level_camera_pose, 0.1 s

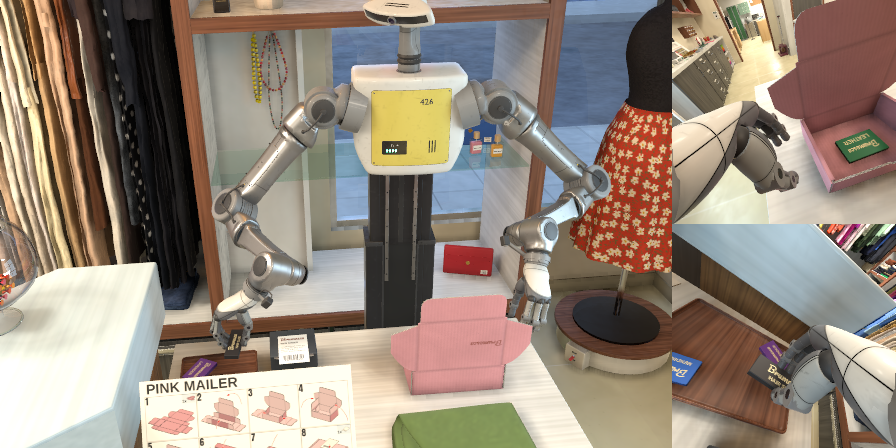R -288 1022 1375, 0 100 -1, -100 0 0, 30, tips 15 27 134, 24 73 135, 6 73 135, -12 73 131. L 435 986 1398, -34 94 -2, -14 -3 99, 49, tips 13 -18 134, 25 -84 135, 7 -84 135, -12 -85 132. Base. Camera 1118, -1 45 89, 100 3 0
R428755594500600499400500500030t500500500i500500500m500500500r500500500 L609747599466594498486497599049t500500500i500500500m500500500r500500500 B500500500

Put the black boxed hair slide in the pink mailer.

R433748594501600500401501485015t503536486i498480493m500489496r500494498 L609747599466594498486497599050r500499500
